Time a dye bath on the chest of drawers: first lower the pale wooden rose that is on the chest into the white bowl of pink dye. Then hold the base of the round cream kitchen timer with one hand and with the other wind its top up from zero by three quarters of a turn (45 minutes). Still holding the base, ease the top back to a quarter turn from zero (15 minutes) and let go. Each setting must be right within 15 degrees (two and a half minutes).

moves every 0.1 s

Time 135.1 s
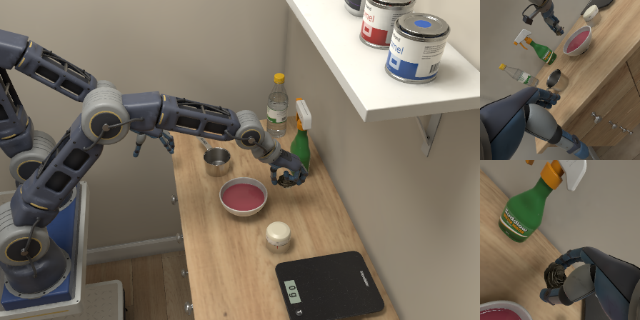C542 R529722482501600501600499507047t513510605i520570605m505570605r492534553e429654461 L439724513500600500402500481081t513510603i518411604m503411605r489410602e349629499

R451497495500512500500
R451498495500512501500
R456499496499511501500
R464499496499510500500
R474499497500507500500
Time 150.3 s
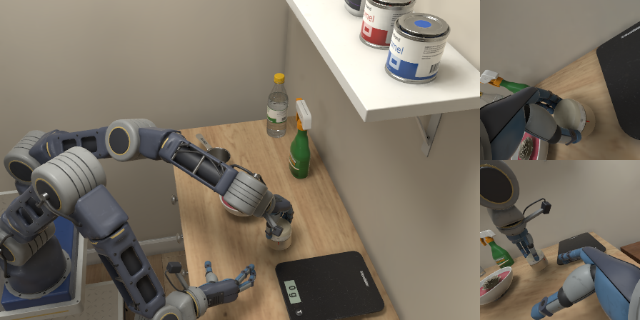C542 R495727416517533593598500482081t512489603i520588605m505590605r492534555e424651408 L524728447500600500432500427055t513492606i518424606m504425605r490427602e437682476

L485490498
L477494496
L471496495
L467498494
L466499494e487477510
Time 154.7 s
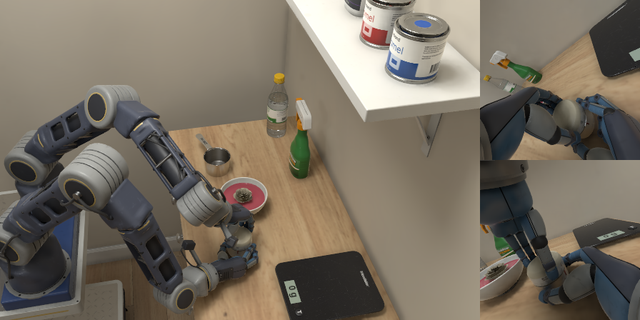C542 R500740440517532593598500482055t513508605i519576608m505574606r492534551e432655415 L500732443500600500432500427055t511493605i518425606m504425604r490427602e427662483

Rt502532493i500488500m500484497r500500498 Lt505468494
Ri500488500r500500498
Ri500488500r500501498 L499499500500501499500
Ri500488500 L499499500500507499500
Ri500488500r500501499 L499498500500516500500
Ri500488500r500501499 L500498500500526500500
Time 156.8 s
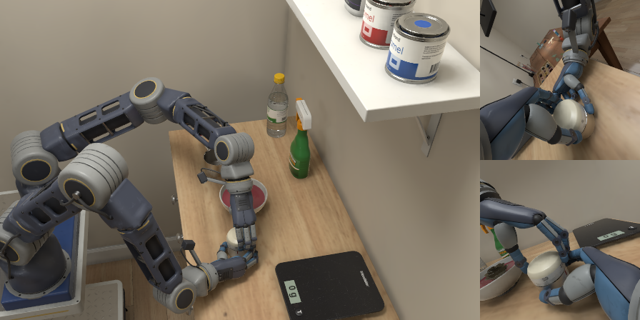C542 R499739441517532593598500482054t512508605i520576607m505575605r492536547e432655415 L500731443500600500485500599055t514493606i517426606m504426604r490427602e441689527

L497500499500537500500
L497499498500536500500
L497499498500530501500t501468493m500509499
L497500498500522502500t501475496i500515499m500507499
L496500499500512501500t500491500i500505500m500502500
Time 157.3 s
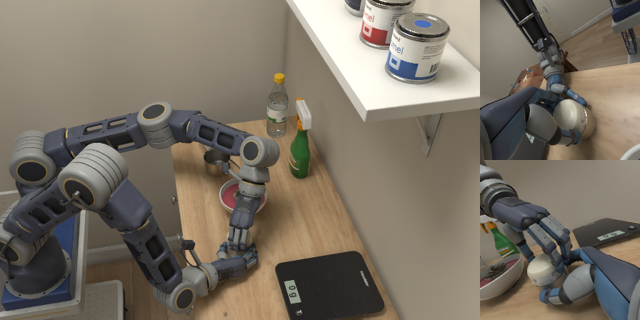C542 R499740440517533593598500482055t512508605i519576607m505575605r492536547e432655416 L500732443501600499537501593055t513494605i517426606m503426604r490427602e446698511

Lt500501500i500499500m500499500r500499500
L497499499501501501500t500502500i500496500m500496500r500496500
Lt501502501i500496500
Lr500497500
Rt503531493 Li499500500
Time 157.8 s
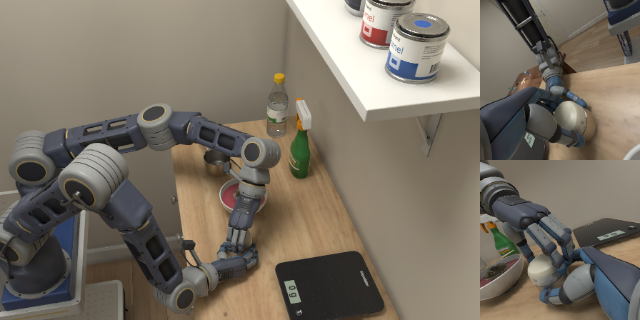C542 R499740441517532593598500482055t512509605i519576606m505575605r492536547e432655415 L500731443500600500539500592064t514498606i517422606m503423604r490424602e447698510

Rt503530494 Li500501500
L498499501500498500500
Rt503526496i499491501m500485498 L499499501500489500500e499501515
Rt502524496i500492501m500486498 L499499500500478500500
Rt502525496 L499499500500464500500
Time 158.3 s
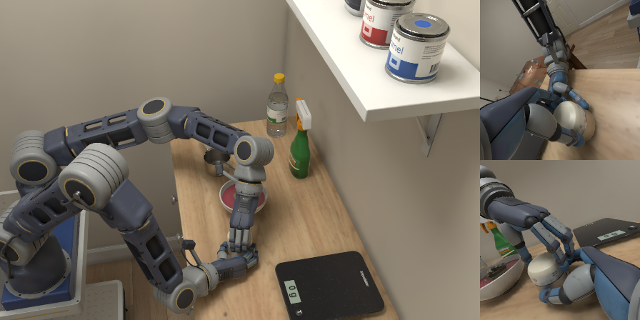C542 R499740441517532593598500483055t513509605i519577607m505576605r492536547e432655415 L500732443500600500516500599063t514498606i517423606m503423604r490423602e446698516

Rt502529494i500489500m500484497 L499499501500454500500
Rt502530493i499488500m500482497 L498499501500452500500e479462528
Rt503535490i499483498m500477495 L498499500499454500500t500501499i500498500m500496500r500495500
L499498499499456500500t499503499i500497500m500496501
Rt502534491m499478496 L499499499500458500500t499504499r500496500e476447478
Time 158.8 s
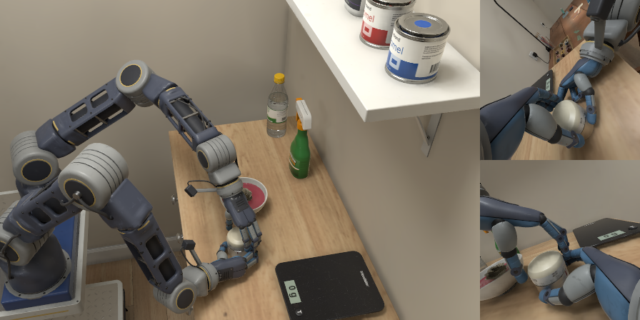C542 R499740441517532593598500483054t513508605i519576606m506575605r492536547e432655415 L500732443500600501435499576068t513499605i517420606m503419605r490419602e434675526

Rt502530494i500487500m499482497 L499499499500459500500t499504499i500498499
Rt501523496i500491500m500485498 L499499500499458500500e477458458
Rt501517498i500495500m500488499 L499498501499458499500
Rt501512499i500497500m500491499 L499497500500463499500
Rt500509499i501498500m500492499 L499497500500470499500e494492471
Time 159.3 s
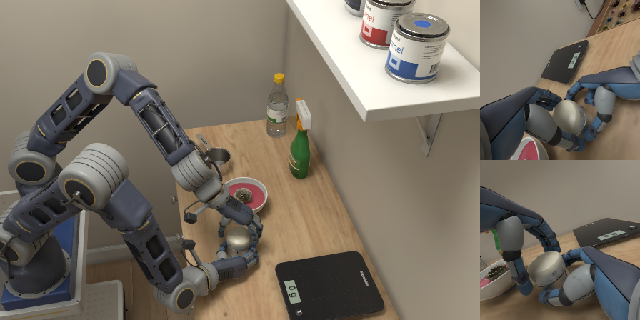C542 R499740441517532593598500483056t513507605i519576605m505575605r492536547e432655416 L500731443500600500401500513072t513503605i517419605m503418605r490418602e423655505

Rt500510499 L500498500500481500500
Rt501518498i500494500m500488499 L499499500500492500500
Rt502529495i499489500m500483497r500500501
Rt503532493i499487500m500481497 Lt500498500i500503500m500503500r500502500
Lt500489500i500506500m500511500r500511500
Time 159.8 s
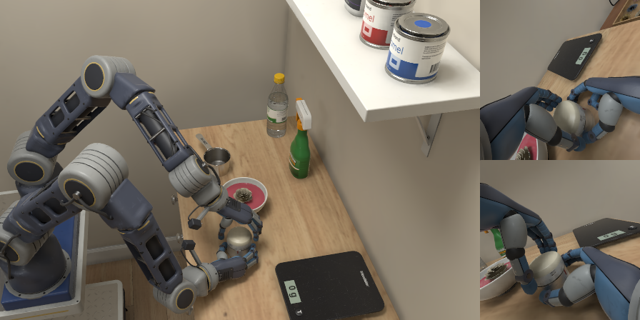C542 R499740441517532593598500482054t512508604i520575605m505575605r492536548e432655416 L500731443500600500400500501068t513501605i517421605m503420605r490420602e422654501

Rt502529494r500500499 Li500506500m500507500
Rt502526495i499489500m500483497 L499499500t500497500i500506500m500505500r500504500
Rt502522497i499492500m500485498 Li500502500m500501500r500503500
Rt502517498i500494500m500488498 Lt500485499i500509500m500505499
Rt502513499i500496500m500490499 Lt502470496i500516500m500509499
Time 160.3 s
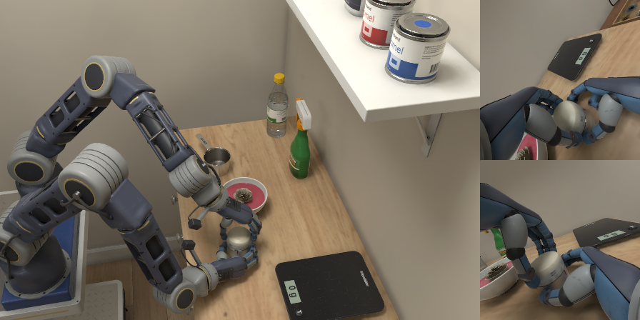C542 R499740441517532593598500482055t513507605i520576605m505575605r492536547e432655415 L500732443500600500400500502056t513494605i517426605m503425605r490429602e422654501

Rt501511499i500498500m500491499 Lt502464492i500520498m500511498
Ri500497500 L499499500t502466493
Rt501517499i500495501m500489499 L499499500500505500500t502466492i499522497m501513498r500503500
Rt502525497i499491501m500485498 L499499500500513500500t502469493i499520498
Rt502529495i499488500m500483497 L499500500500523500500t501472495i499518499m501512499
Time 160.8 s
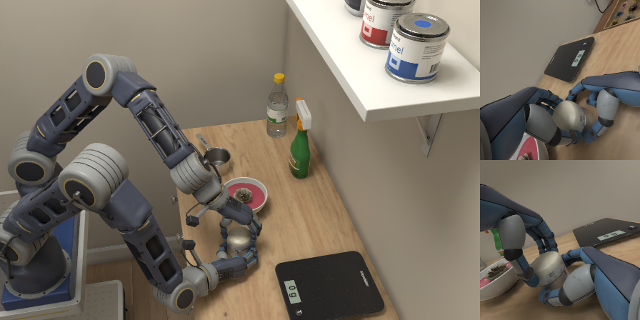C542 R499740441517532593598500482055t513508605i519576606m505575605r492536547e432655416 L500732443500600500401500515055t513493605i517426605m503426605r490431602e422655503

Rt502533493i499486500m500480496 L499500500500532500500t501477496i500515499m500509499r500503500
Rt503535491i499485499m500479495 L499499500500536500500t500482498i500512500m500507500r500502500e515523540
Rt503534492m501480496 L499499500500537500500t500486499i500509500m501506500
Rt502531493i500486500m501481496 L499499501500537500500t500489500i500507500m501505500r500501500
Rt502527495i500489500m501483497 L499499501499537500500t500488499
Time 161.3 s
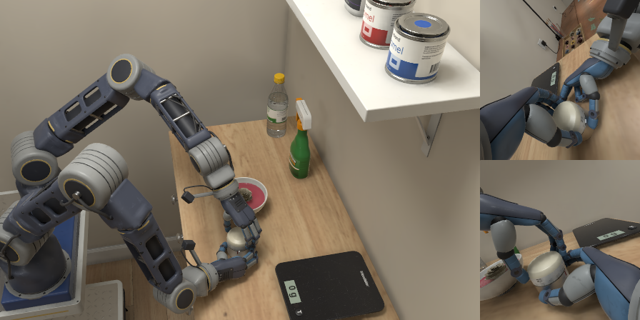C542 R499740441517532593598500482054t513508605i519575606m505574605r492536547e432655415 L500731443500600500432500574056t513495605i518426605m503426605r490431602e431668522

Rt501521497i500492500m500486498 L499499501499537500500t500480498i500511500m500507499
Rt501516498i500495500m500488498 L499500500500537500500t501471495i499516499m500510499r500503499e523550509
Rt500512499i500496500m500490499 L499500500500537500500t501470495
Rt500511499i500497500m501491499 L499500500500537500500
Rt500513499i500496501m501490499 L499499499501537499500t501473496i500515499m501509499
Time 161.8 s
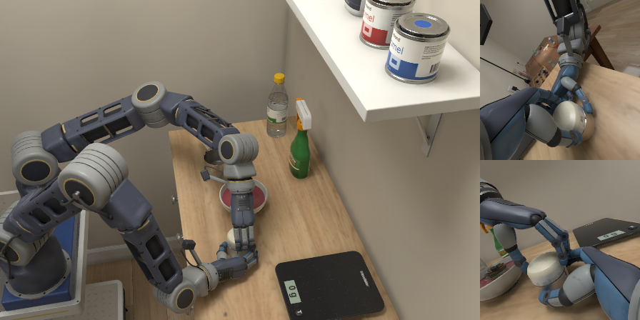C542 R500740441517532593598500482056t513507605i520576605m505575606r492536547e432655416 L500731443500600499495501600055t513494605i517427605m503427605r489433602e442692526

Rt501520498i499493501m500487498 L499500499501537499500t500475496i500514499
Rt502529495i499487500m500483497 L499500499500532500500t500476497i500513499m501508499
Rt502534492i499485499m500480495 L499500499500524500500t500477497
Rt503535491i499484499m500479495 L499499499501514500500t500478497i499512499m500507499r501501500
Rt503533493i499486500m500480496 L498499499501506500500t500479498
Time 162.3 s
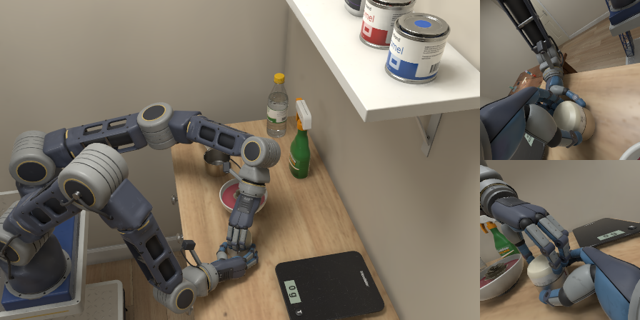C542 R499740441517532593598500482054t513508605i519575606m505574605r492536547e432655416 L500732443499600499538501592055t513495604i518427605m503427605r490433602e446698511

Rt502530494i500487500m500482496 Li499511500r500500501
Rt502525496i500490500m500484497 L499499499t500479498
Rt501519497i500493500m500487498
Rt501514498i500496500m501490498 Lt500475497i499512499
Rt501511499i500497500m501491499 L499499500500494499500t500474497i499513499m501508499e500501509
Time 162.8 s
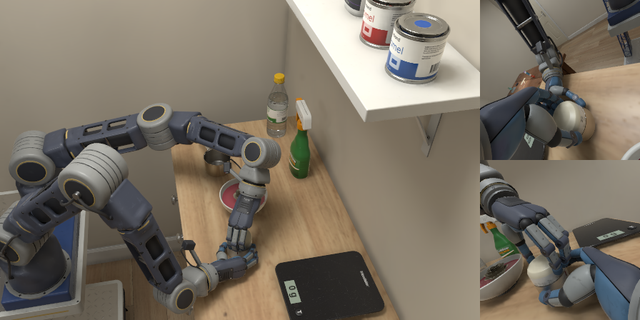C542 R499740440517532593598500482055t512507604i519576605m505575605r492536547e432655415 L500732443500600500538500592055t513495604i518427605m503427605r489433602e447698510

Rt501512499i500496500 L499499500500486499500r501501500
Rt501517498i500493500m500488498 L499499500500477500500t500475497
Rt501522497i500491500m500486497 L499499500500469500500m500508499
Rt502525496i499490500m500484497 L499499500500464500500e488483531
L499499500500463500500
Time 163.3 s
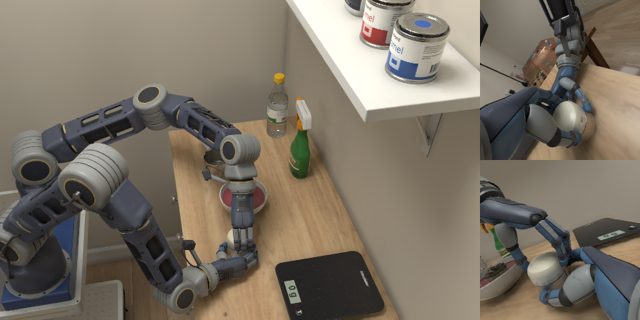C542 R499740441517532593598500483055t513508604i519576605m505574605r492536547e432655415 L500732443500600500486500599055t513495605i518427605m503427605r490433602e442693524

Rt501522497m500485497 L499499500499463500500
Rt501521498i500492501m501486498 L499499500499463500500
Rt501519498m501487498 L499499500500463500500
Rt501517498i500494500m501488498 L499499500500463500500
Rt501518498i500493500 L499499500500463500500e478456470
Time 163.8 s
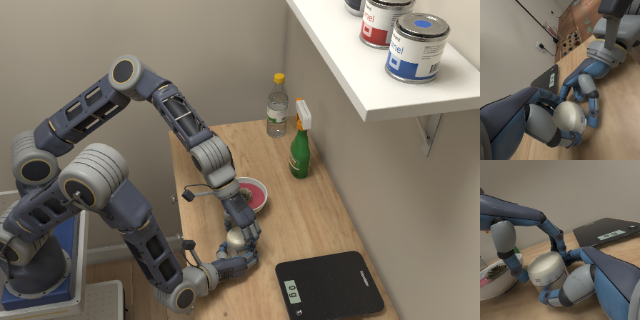C542 R499740441516532593598500483055t512507604i519576606m505574605r492536547e432655415 L500732443500600501426500567055t512495604i518427605m503427605r490432602e431669523

Rt501522497i500491500m500486498 L499499500500463500500
L499499500499462500500
Rt501521497i500492500 L499499500499462500500e486479460
L499499500500463500500
L499499499500463500500
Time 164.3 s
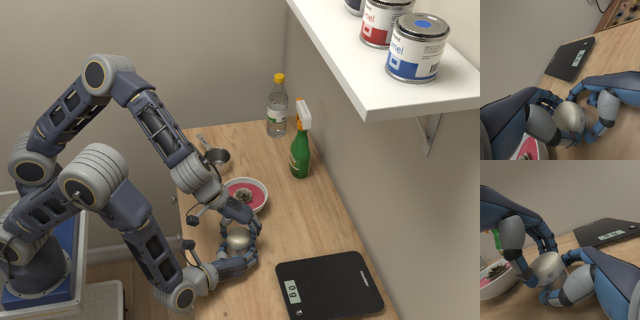C542 R499740441516532593598500483055t512507604i520575606m505574605r492536547e432655416 L500732443500600500400500503055t512494605i518427605m503426605r490432603e422654503

Rt502520498i499493500m500487498 L499499499500462500500
L498499500500462500500t502475497r500502499e506508470
L498499500500463501500
L499500500500463501500
Rt503525496i500492500m500486497 L498499499501463500500
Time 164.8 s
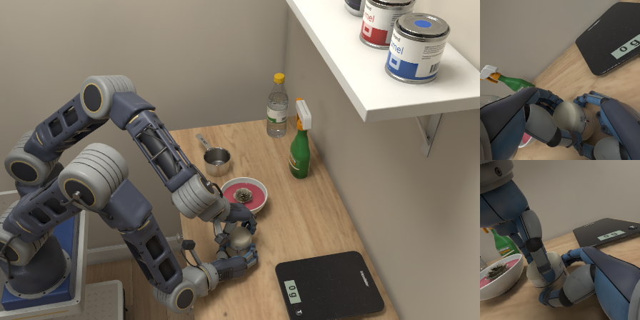C542 R499740441517532593598500483055t512507604i519575605m505574605r492536547e432655416 L500732443500600500422500437055t513494605i518427605m503426605r490432602e424659487

Rt503526496 L498499499501463500500
Rt503525496 L498499499500469500500
Rt503524497 L498500500500477500500t501474496i499515499m500509499
L498500500500486500500
hold
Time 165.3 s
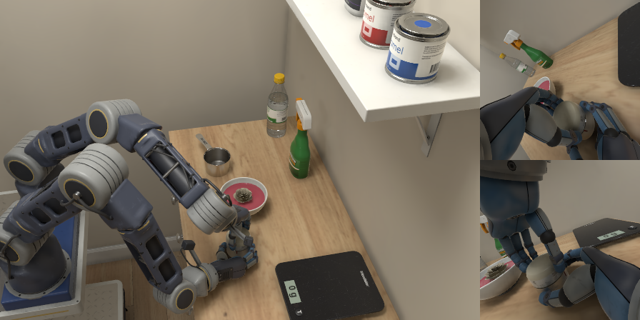C542 R499740440517532593598500483055t512506605i520574605m506573605r492536547e432655415 L500732443500600500457500410055t513494605i518426605m503426605r490432602e428668475

Rt504523497i499494500m499487498
Lt501476497i499514499
Lt500478497i499513499m501508499
Lt500490500i500506500m500504500r500501500
Lt500501500i500499500m500499500r500499500
Lt500503500i500498500m500498500r500497500
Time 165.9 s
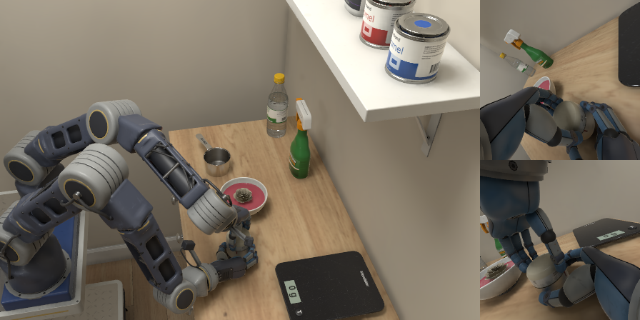C542 R499740440517532593598500483055t512506605i519574605m505573605r492536547e432655415 L500732443500600500457500410058t514495605i518425605m503425605r490432602e428668475

L499499500t500504500i500496500m500496500r500495500
Lt499510500i500493500m500491500r500487500
Lt499508500i500492500
Li500496500m500497500r500492500
Rt501520497m500489498 Lt499500500i500501500
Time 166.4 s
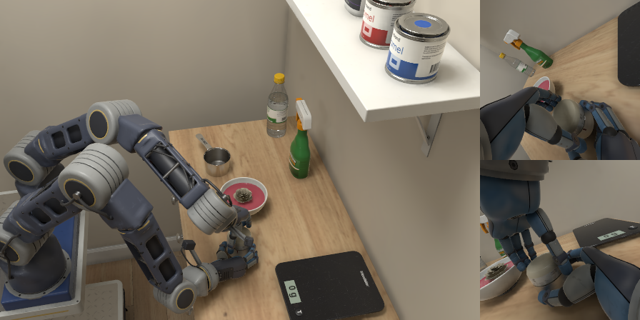C542 R500740441517532593598500482055t514507605i519575605m505573605r492536547e432655416 L500732443500600500457500410076t513505605i518416605m503416605r490418602e428668475

Rt500509499i500497500m500495499 L499496501
Rt500499500i500501500m500501500 L499491501r500499500e501500503
Rt500497500i500503500m500502500 L498483501
Rt501496500i500504500m500504500 L496475502t500502500i500498500m500497500r500496500
Rt500487499i500511499m500513500r500499503 L492465504t500503500i500496500
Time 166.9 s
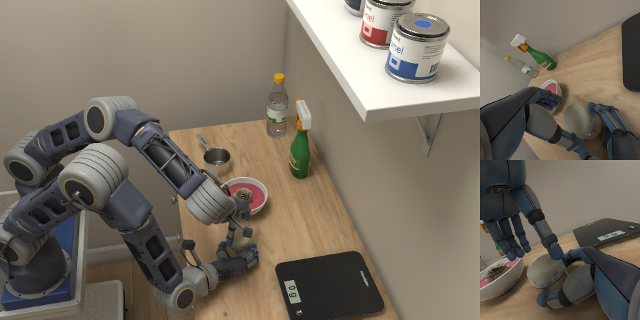C542 R499739441517532593598500482063t514502604i519579605m505577605r492536547e432655416 L499723443500600500456500410077t512505605i518416605m503416606r490415602e427666476

Ri501509500m500511500r500499504 L488458508
Rt499492500r500499505 L485454510t500504499i500496499m500496500r500496500
Rr500499505 L483454511i500499500m500498500r500498500
R499498499m501500500r500499504 L485463509t500503499i500498499m500497500r500497500
R498497496t500499500i500501500m501502501r500499503 L490474506
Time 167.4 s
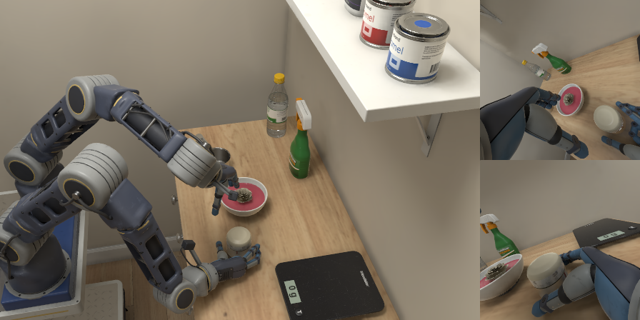C542 R499739440517532593598500483081t513492604i520587605m505587605r492534554e432655415 L492701448500600500456500410081t512510603i518413605m503411606r489410602e418655480

R497495490m500502500 L494485503e498497504
R497492485 Le502500503
R496488481t500499500i500502500m500501500 L499499501
R495483477i500502499
R495479475t500499500
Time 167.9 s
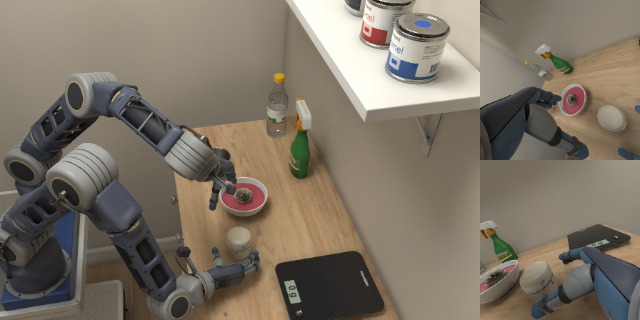C542 R498733430517532593598500482081t513490603i520588604m505589605r492533555e428653413 L491699449500600500456500410081t512510603i518415605m503411606r489410602e418654481

R495476475
R495479479
R497485486
R498491493
hold
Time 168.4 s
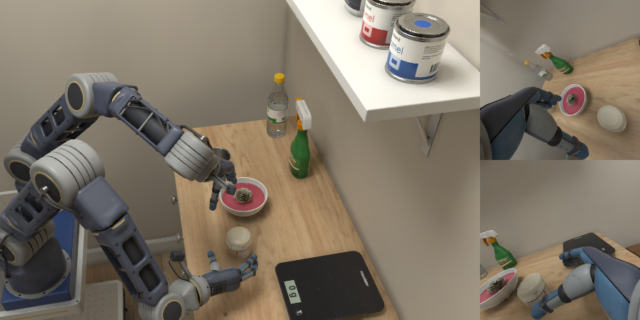C542 R496725422517532593598500482081t512489603i520589604m505589605r492533555e423649411 L491699449500600500456500410081t512510603i518415605m503411606r489410602e418654481

R499499500
hold
hold
hold
hold
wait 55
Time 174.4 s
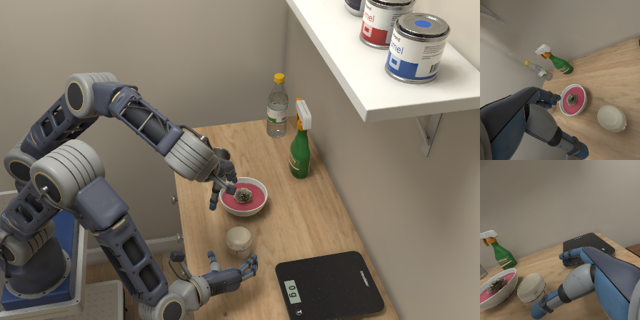C542 R496726422517532593598500482081t512489603i520589604m505589605r492533555e423649411 L491699449500600500456500410081t512510603i518413605m503411606r489410602e418654481

hold
hold
hold
hold
hold
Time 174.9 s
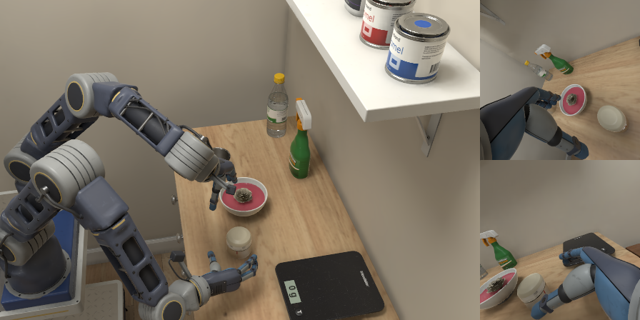C542 R496726422517532593598500482081t512489603i520589604m505589605r492533555e423649411 L491699449500600500456500410081t512510603i518413605m503411606r489410602e418654481

hold
hold
hold
hold
hold
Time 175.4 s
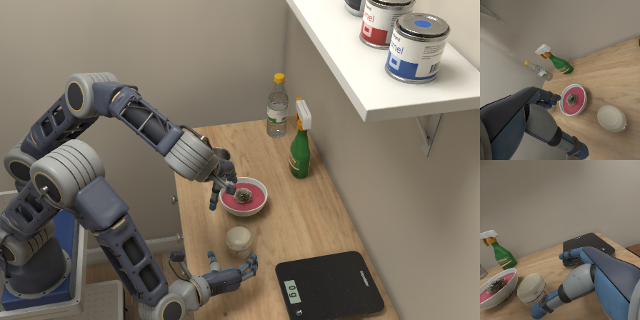C542 R496726422517532593598500482081t512489603i520589604m505589605r492533555e423649411 L491699449500600500456500410081t512510603i518413605m503411606r489410602e418654481

hold
hold
hold
hold
hold
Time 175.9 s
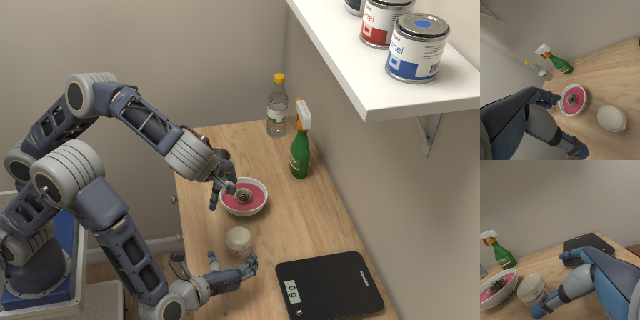C542 R496726422517532593598500482081t512489603i520589604m505589605r492533555e423649411 L491699449500600500456500410081t512510603i518413605m503411606r489410602e418654481

done
